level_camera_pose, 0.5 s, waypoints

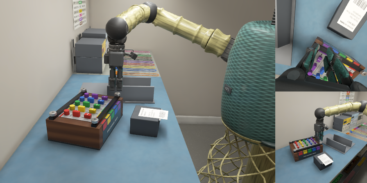R -75 349 916, 0 100 -1, 1 -1 -100, 28. Base. Camera 511, 2 38 93, 100 -4 0
R481587479500600499501499400028 B500500500

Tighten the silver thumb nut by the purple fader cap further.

R482590484500600499536500407028
